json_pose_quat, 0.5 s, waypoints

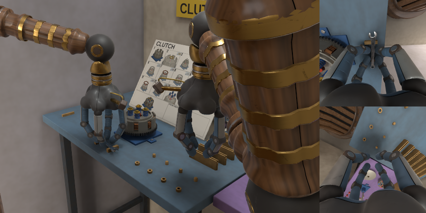R 459 50 933, 0 -1 -100, 98 -18 0, 29, tips 0 -25 179, 25 0 179, 0 24 178, -25 0 179. L 386 381 852, 0 0 -100, -72 -69 0, 26, tips 0 23 179, 23 0 179, 0 -23 179, -23 0 179. Base. Camera -71 -396 1307, 62 70 -36, 75 -66 1
{"right": {"position": [0.459, 0.050, 0.933], "rotation": [0.002, 0.767, 0.642, -0.003], "gripper": 0.029, "thumb": [0.000, -0.025, 0.179], "index": [0.025, 0.000, 0.179], "middle": [0.000, 0.024, 0.178], "ring": [-0.025, 0.000, 0.179]}, "left": {"position": [0.386, 0.381, 0.852], "rotation": [0.000, 0.920, -0.392, -0.001], "gripper": 0.026, "thumb": [0.000, 0.023, 0.179], "index": [0.023, 0.000, 0.179], "middle": [0.000, -0.023, 0.179], "ring": [-0.023, 0.000, 0.179]}, "base": [0.000, 0.000, 0.000]}

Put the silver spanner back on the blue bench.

{"right": {"thumb": [0.000, -0.024, 0.178], "index": [0.024, 0.000, 0.179], "ring": [-0.024, 0.000, 0.179]}, "left": {"position": [0.392, 0.387, 0.893]}}
